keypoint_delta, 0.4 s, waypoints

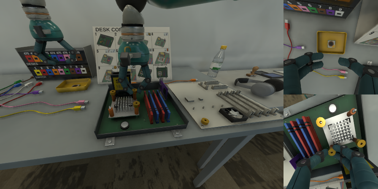R -23 163 288, 0 100 1, -99 0 13, 10, tips 0 -14 146, 12 13 147, -12 13 147. L -337 109 408, -3 100 9, 98 1 20, 33, tips 0 26 130, 12 -24 131, -12 -25 131. Base. Head -8 33. Camera 234, 0 54 84, 100 0 0

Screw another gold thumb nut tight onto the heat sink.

R500500502503500530496501469t500493500i500507500m500507500 L500500500495501499504500501t500500500i500500500m500500500 B500500500
